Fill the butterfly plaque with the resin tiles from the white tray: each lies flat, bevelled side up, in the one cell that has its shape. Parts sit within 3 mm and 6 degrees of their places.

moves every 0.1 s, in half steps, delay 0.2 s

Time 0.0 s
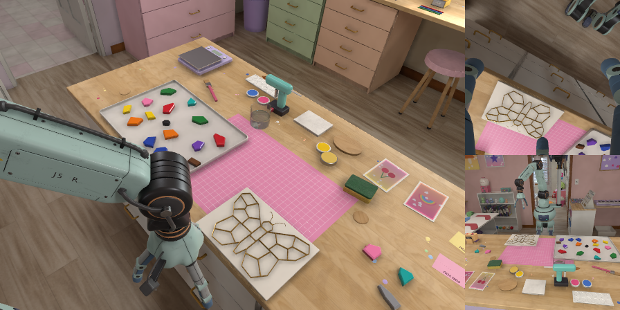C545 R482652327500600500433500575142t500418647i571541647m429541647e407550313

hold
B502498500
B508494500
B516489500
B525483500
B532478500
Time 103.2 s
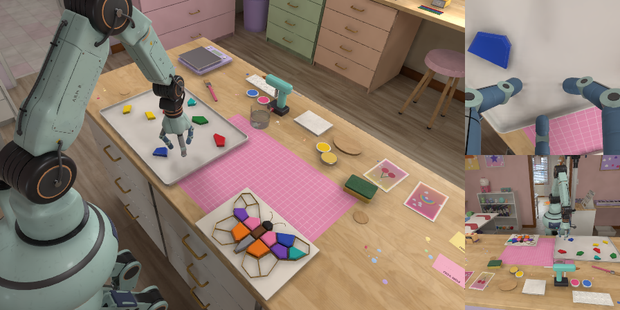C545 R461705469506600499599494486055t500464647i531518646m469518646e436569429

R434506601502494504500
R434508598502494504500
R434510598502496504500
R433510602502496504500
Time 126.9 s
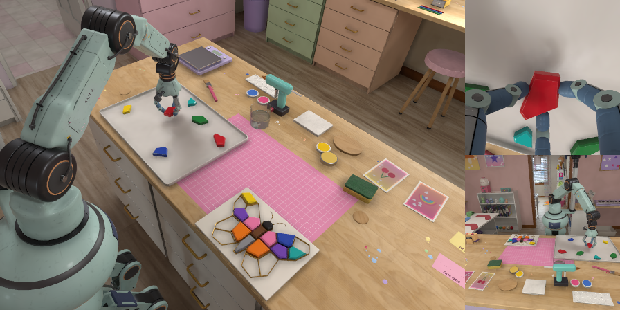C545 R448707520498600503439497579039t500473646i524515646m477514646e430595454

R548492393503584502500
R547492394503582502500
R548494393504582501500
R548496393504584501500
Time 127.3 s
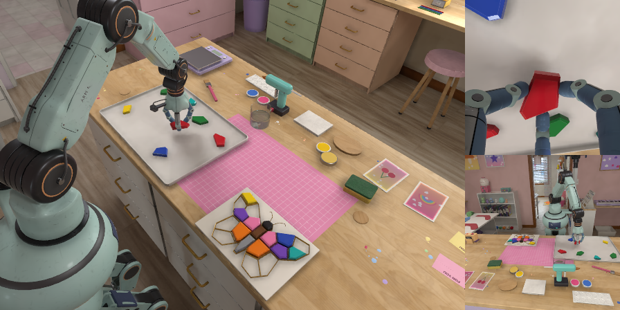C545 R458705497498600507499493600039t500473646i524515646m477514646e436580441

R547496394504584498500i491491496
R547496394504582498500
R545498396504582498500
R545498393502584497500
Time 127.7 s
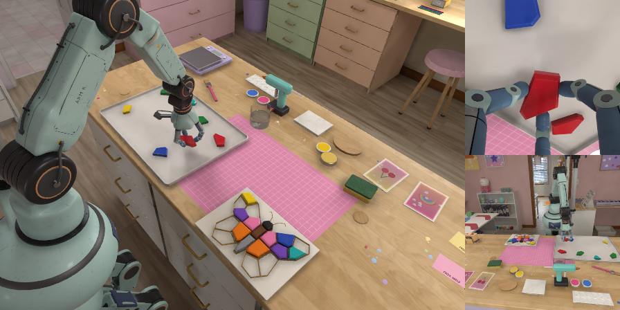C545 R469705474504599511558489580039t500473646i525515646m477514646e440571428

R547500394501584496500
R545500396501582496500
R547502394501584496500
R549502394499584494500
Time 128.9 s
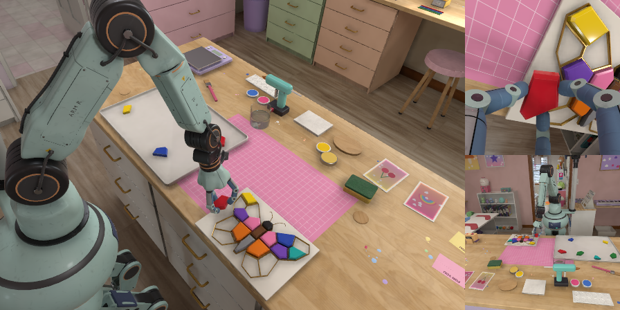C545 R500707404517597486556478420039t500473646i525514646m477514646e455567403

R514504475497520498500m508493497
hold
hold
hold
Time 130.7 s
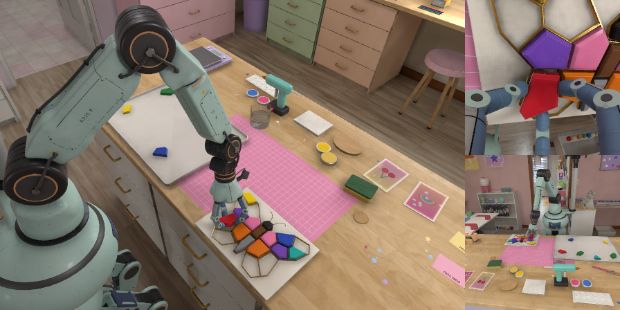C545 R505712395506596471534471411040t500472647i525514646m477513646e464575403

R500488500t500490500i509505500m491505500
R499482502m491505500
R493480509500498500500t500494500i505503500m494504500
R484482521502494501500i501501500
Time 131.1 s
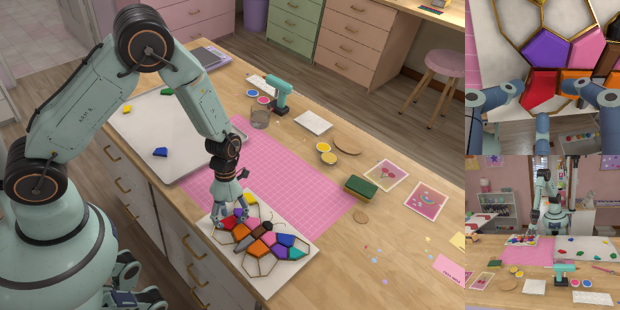C545 R505710395507596471534471411053t500465647i531517647m471517646e463574403

R465486541504488501500
R448490564508480503500
R435490581509474505500
R426492592509472505500
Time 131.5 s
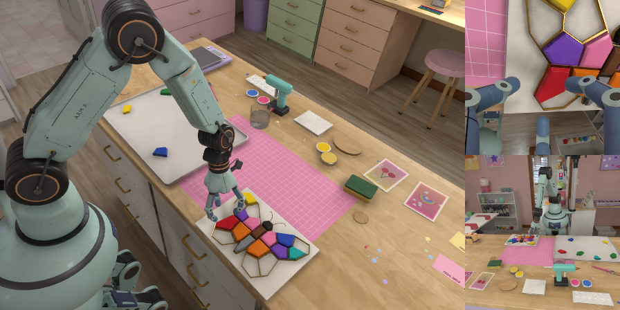C545 R500707402508596474540473413061t500461647i533519647m467519646e459570404

R421494598511472506500
R421496598511472506500
R421500598511470506500
R421502598511470509500
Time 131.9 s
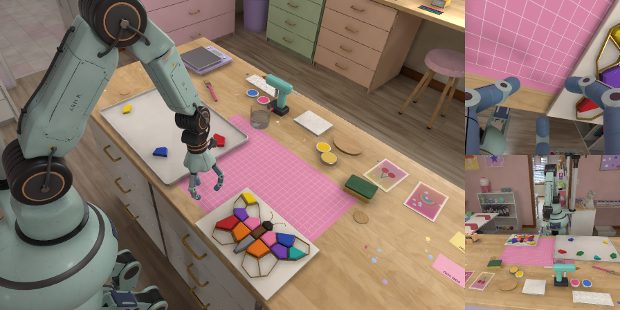C545 R484705422510598482559480421061t500461647i533519647m467520646e449566411

R421504598511470509500
R420508600509470507500
R422510597508472509500
R422512597510470510500
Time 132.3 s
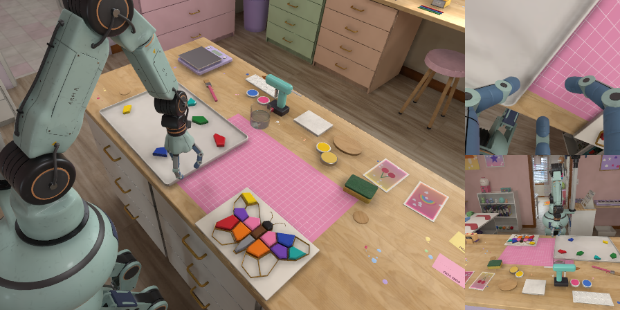C545 R466705444508599491576488436061t500461647i533519647m467520646e440565419

R426514595510472510500
R431516588507474511500
R447516568504480508500
R463512547504486505500
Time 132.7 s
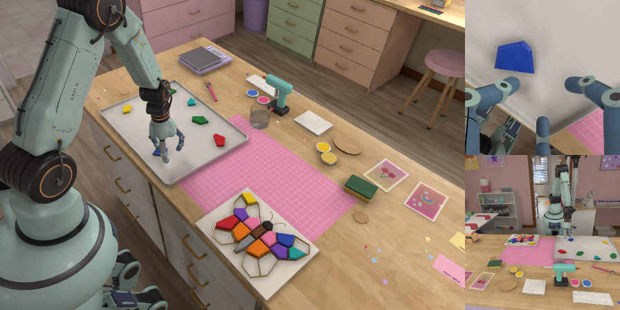C545 R450708464503600498588496453061t500461647i533519647m467520646e434568429

R482508524505492504500
R494504508
hold
R500500500
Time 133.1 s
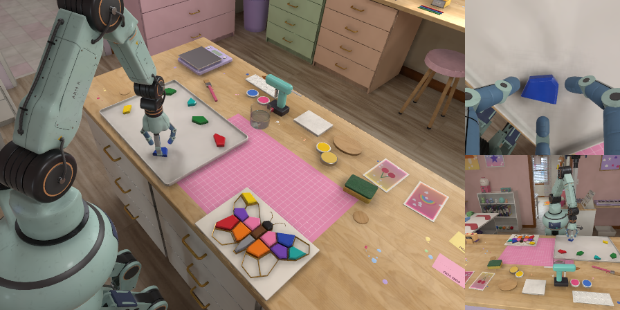C545 R443710473500600500592500461061t500461647i533519647m467520646e431571435

R500502500t500505500i496497500m504497500
R500514500
R500526500t500505500i495497500
R500528500t500505500i495498500m504498500
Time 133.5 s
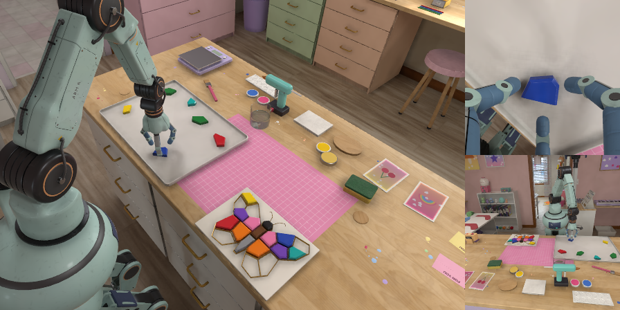C545 R443711473500600500592500461057t500464647i532518647m469518646e431571435

R500522500t500505500i495498500m504498500
R498512499t500505500i495497500m504498500
Rt500505500i496497500m504498500
Rt500505500i500499500m504498500
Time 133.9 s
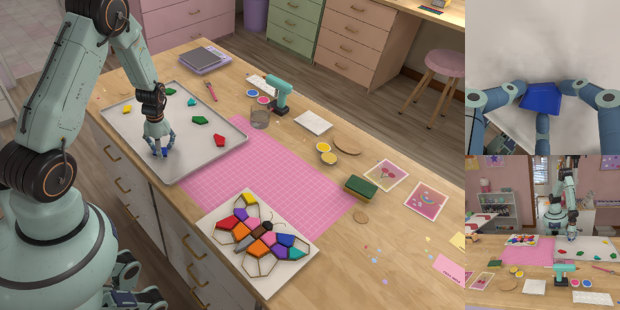C545 R443716473500600500592500461046t500469647i527516647m473516646e433575438

Rt500502499i497498499m502499499
Rt500505498i492495497m506496498
Rt500507497i488493495m509494496
Ri490495496m508495497
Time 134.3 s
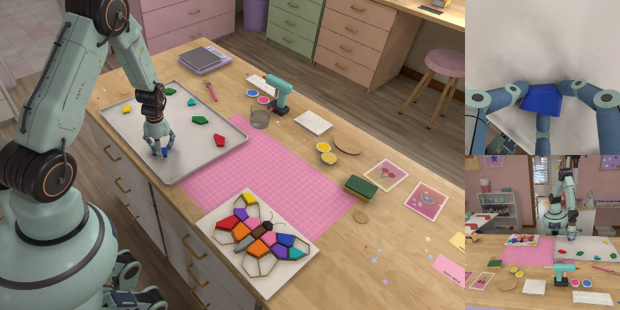C545 R442716473500600500592500461042t500472647i526515647m475515647e432575438

R500498500i490494496m509495496
R500482500t500508497i490494496m510495496
R503468500i489493496m511495496
R509466495500496500500
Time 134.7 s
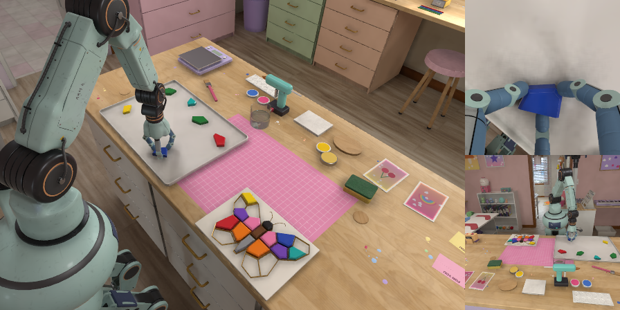C545 R442716473500600500592500461040t500473647i524514646m475514646e432575438

R519472485500488500500t500508497
R540478468500476503500
R561484451502464504500
R578488439504454505500
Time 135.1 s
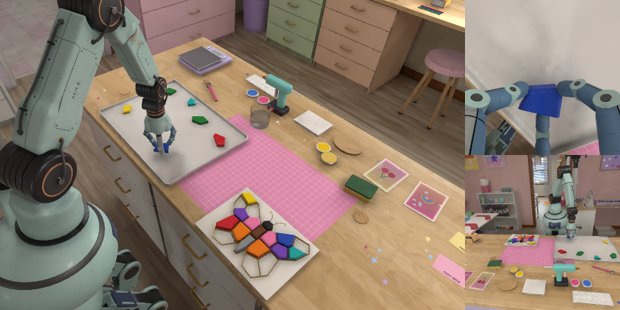C545 R446709470500600501595500468040t500473646i524514646m475514646e432570433

R588488432504446505500
R589488428501444506500
R591490429501444506500
R594494428501442506500
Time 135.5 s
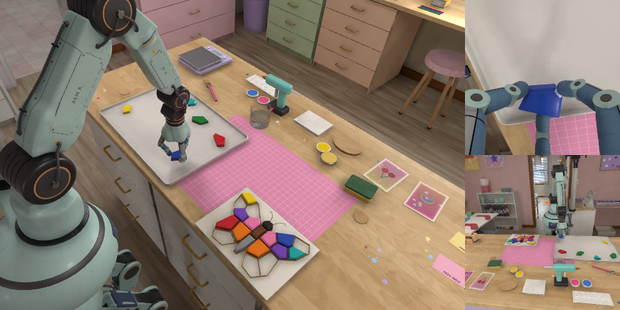C545 R463706457495600502600505503040t500473646i524514646m475515646e440568424

R591496429501444506500
R591498429498444506500
R592498427498442506500
R592500427498442506500
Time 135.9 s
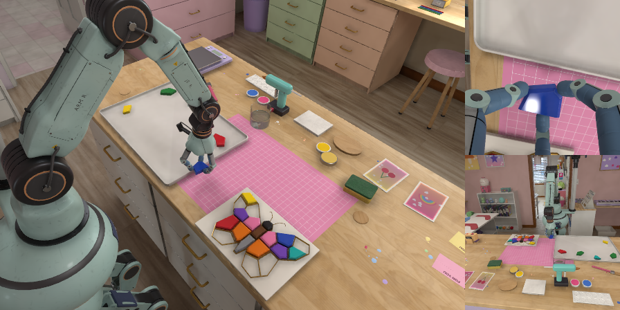C545 R483704441489599500590510544040t500473646i524514646m475515646e450569415

R591502429496442505500
R590506430495444504500
R590508430494444505500
R588510432494444505500
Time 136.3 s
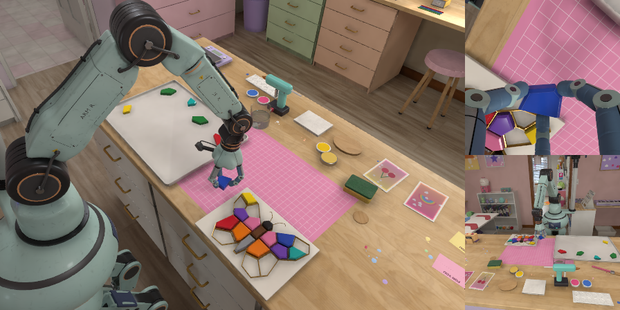C545 R503704426485599494563514577040t500473646i524514646m475515646e461574409

R582510437495448504500
R564510451496460502500
R542510469496474499500
R521506486497486498500i488494495
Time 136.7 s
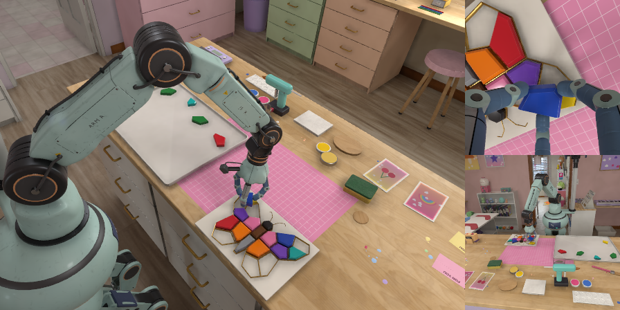C545 R521706411485598485528518594040t500473646i524514646m475515646e471583404

R508502496498494499500
hold
hold
hold
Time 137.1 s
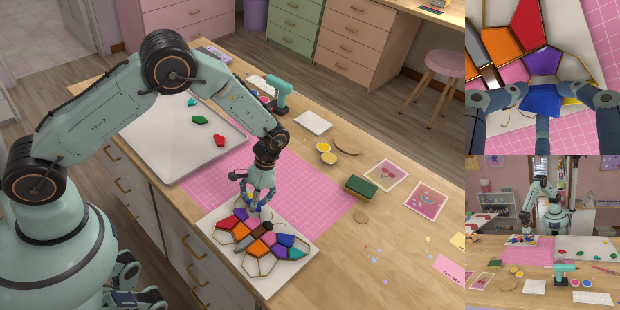C545 R525707408487598483520520596040t500473646i524514646m475514646e474586403

hold
R496512502498498496500
R494524501496496492500
R496524499496498495500
R497518500
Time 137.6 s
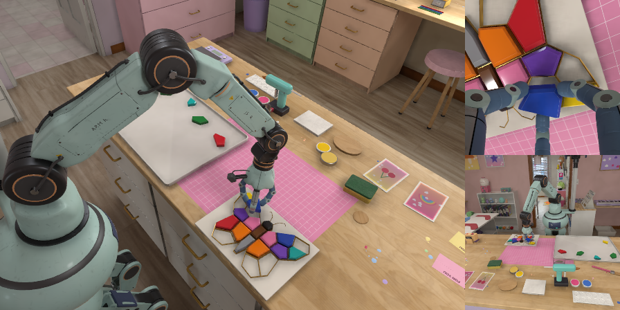C545 R525709408489598481519520596040t500473646i524514646m475514646e474586403

R500510500
hold
hold
hold
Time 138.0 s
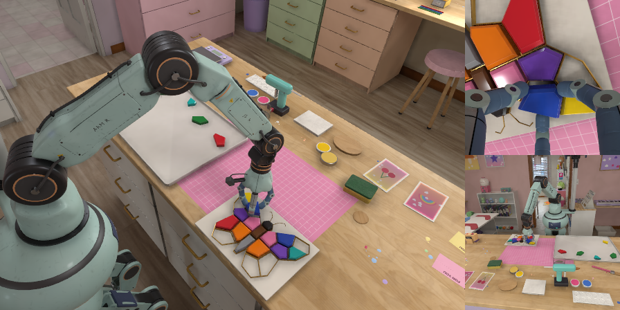C545 R524712408491598480519521596040t500473646i524514646m475514646e474587404

R500502500t500504499i494497498m505498498
Rt500501500i499500500m501500500
Rt500498500i502501500m498501500
R500496500t500496500i504502500m497502500
R500488500t500495500m496502500
R499480502m497502500
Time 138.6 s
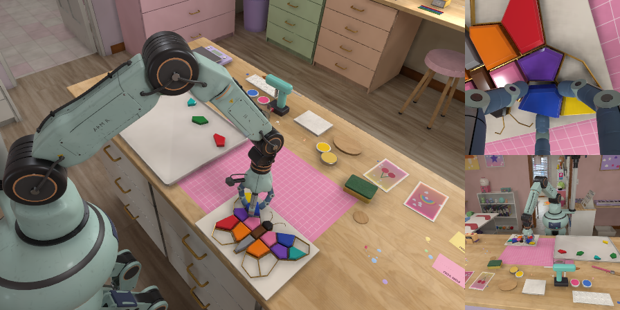C545 R524712408491598480519521596042t500472647i525515647m474515646e474588404

R491478508500502500500t500497500i502501500m499501500
R482480519500508500500
R463486537501516498500
R444492555501524498500i501500500m500500501
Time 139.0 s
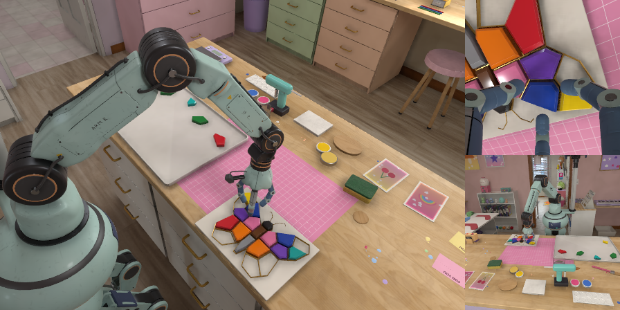C545 R524709409491598480520521596051t500467647i528517646m471517646e473585404

R428492573504530498500
R419492581504534498500
R414494585504536498500
R412496587504538498500
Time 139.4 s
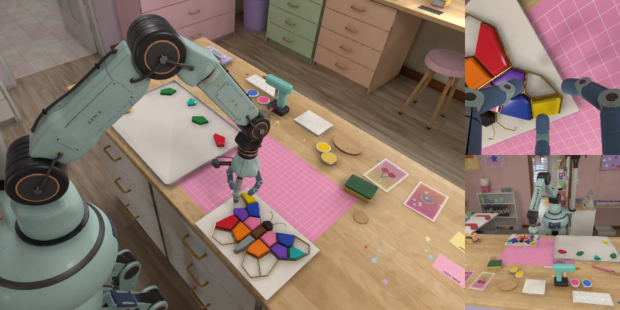C545 R514707418490598483533520592052t500466647i529517647m471517647e467580409

R415496586504538498500
R412496587504536498500
R412496587504536498500
R411498588504538498500
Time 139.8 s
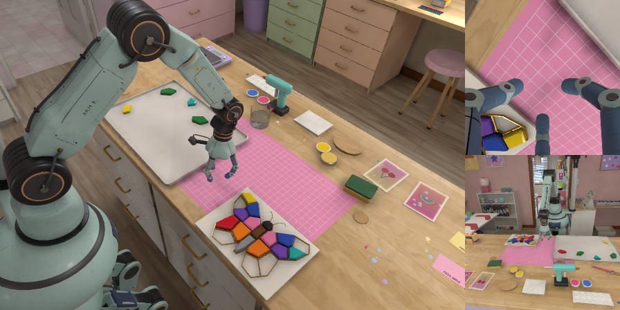C545 R493705439488599489560516578052t500466647i530517647m471517647e457575417

R411500588504538498500
R412500587504536498500
R414500588502536497500
R414500588502536497500
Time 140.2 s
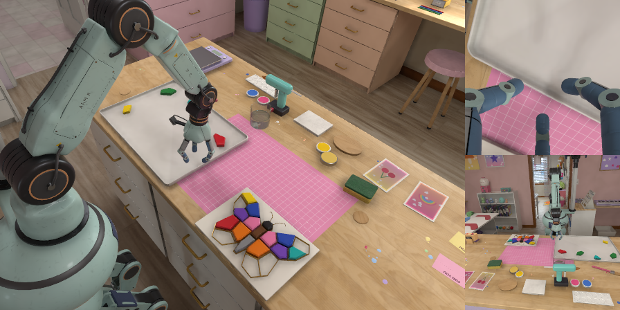C545 R474705458488599494580513559052t500466647i530517647m471517647e448573424

R411502588502536497500
R411502588502536497500
R412504587502536497500
R414504588502538497500
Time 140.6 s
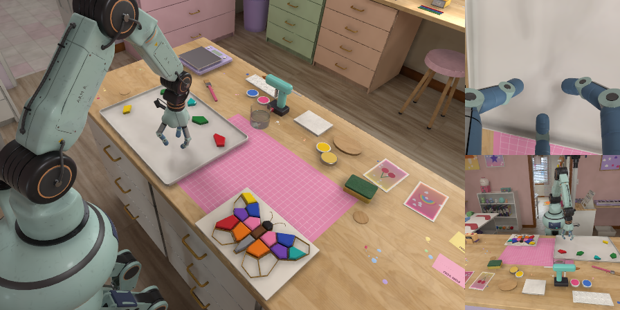C545 R455705477490600498593510535052t500466647i530517647m471517647e438573433

R411504588501538496500
R412506587501536496500
R412508587501536496500
R414508585500536497500
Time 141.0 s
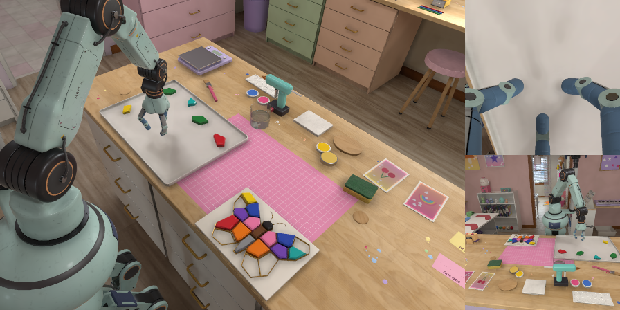C545 R435706496494600500600506508052t500466647i530517647m471517647e427577442

R412508587500536497500
R414508585500536497500
R417510580500534497500
R423510577500532497500
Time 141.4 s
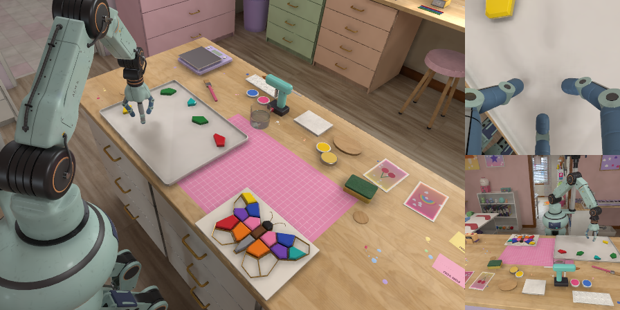C545 R416707515497600500598503480052t500466647i530517647m471517647e416585452

R442510559501524498500
R458508541501518498500
R480504520
hold
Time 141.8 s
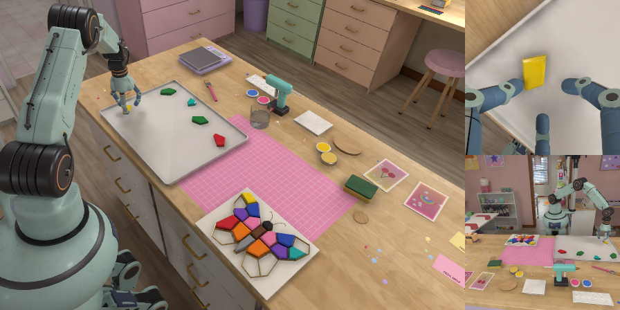C545 R400709530500600499591500458052t500466647i530517647m471517647e406597460

R502500501
hold
R500502500t500505500i496498500m505497499
R501514498
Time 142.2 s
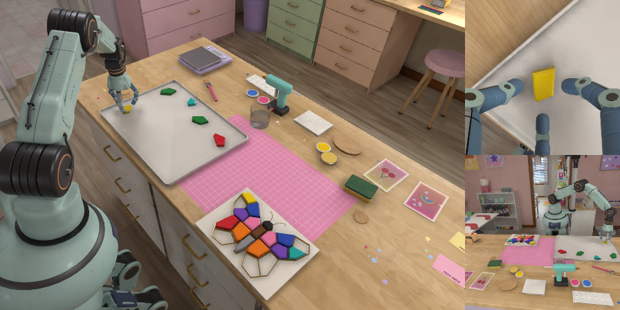C545 R397710533500600500589500455052t500466647i530517647m471517647e404599462

R501526498500502500500t500505500i496498500m505497500
R501530498t500505500i496498500m504497500
R500522500t500505500i496497500m504498500
R500510500t500505500i496497500m505497500
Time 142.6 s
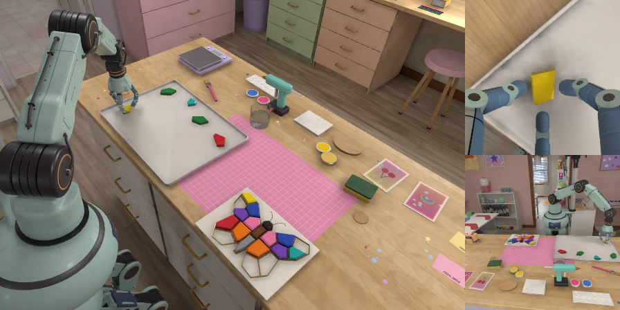C545 R397713533500600500589500454043t500471647i526515647m475515646e404601462

R500504500t500505500i496497500
Rt500505500i496498500m504497500
Rt500502499i497498499m503498499
Rt500505498i493496497m507496497
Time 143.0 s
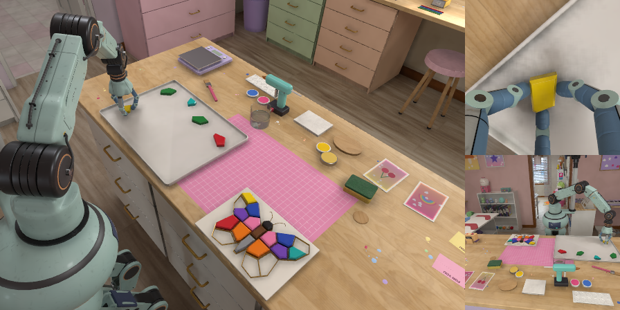C545 R397716533500600500589500454034t500476647i523513647m479512647e404603463

R500500500t500508496i489493494m511494494
R500484500
R501468498i490494496m509495496
R509466492500498500500t500508497i492492497m503498499
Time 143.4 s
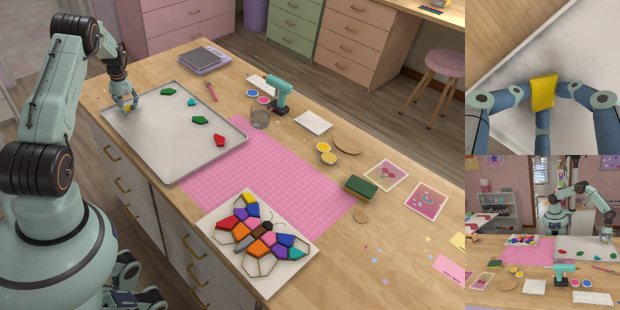C545 R397716533500600500589500454031t500477647i521513646m481511646e404603463

R520474480500496500500m500499501
R541484461500494503500i494490496
R561488444500492503500
R576490428500488503500
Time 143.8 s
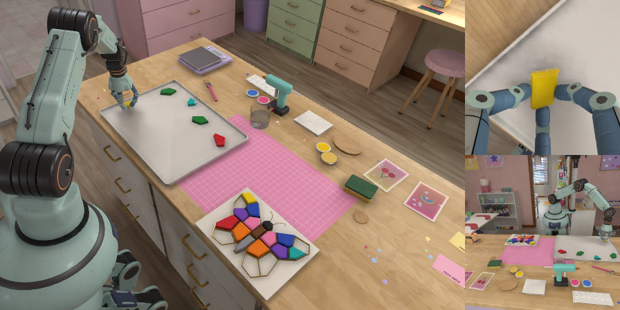C545 R399710531500600500590500455025t500478646i518513646m486509644e405597461

R587490418501486506500i495489496m502499499
R592492412501486506500
R592492412499486504500
R592494414499486504500m500499500
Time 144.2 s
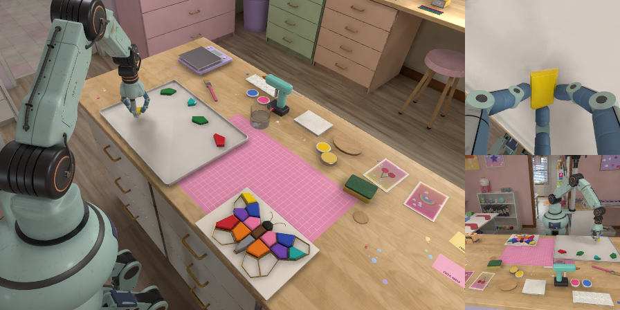C545 R413708518498600501592503462025t500477646i518513645m485509645e416585453

R593494413499486504500
R590494413500486503500
R592496412500486503500
R593496413499486504500
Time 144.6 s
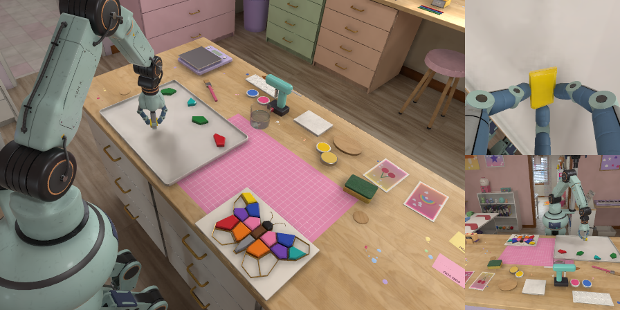C545 R436706497493600502596507473025t500477646i519512646m486508644e428577442

R594496411498484503500t500509496i494490496m499500500
R593496413498484503500
R590498413499486504500
R592498412499486504500i494491496m503499498
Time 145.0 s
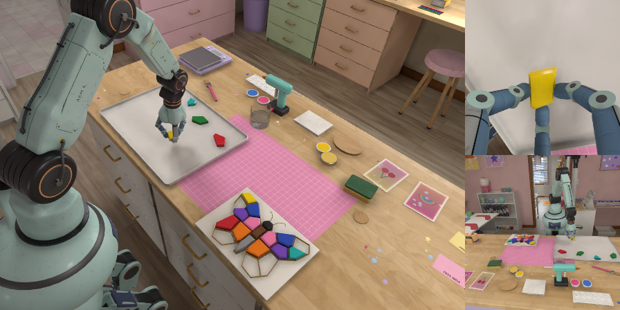C545 R456705477490599501598510484025t500477646i520511646m486508645e439573432

R590498413498486503500t500508497m505497497
R593500413498484503500m503499499
R593500413498484503500
R593500413498486503500
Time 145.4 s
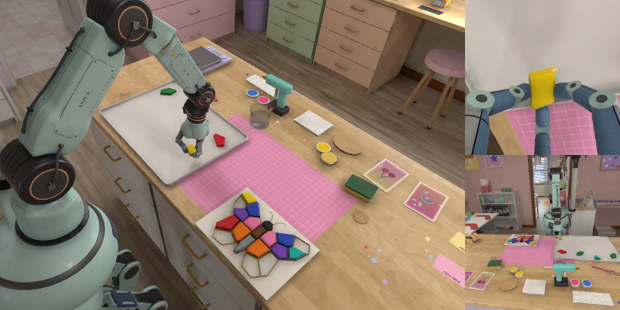C545 R476705458486599500599514495025t500478646i520511646m486508644e449573423

R592502412498486503500
R590502413498486503500
R592502414498486503500t500509496m500498499
R593502413498486503500
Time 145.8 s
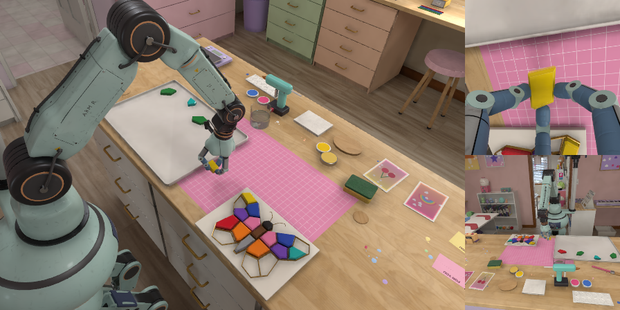C545 R496705439483598498598517506024t500478646i520511646m487508644e460576414

R592504412498486503500
R592504412498484503500t500507497
R590504413498484503500
R589506415498486503500
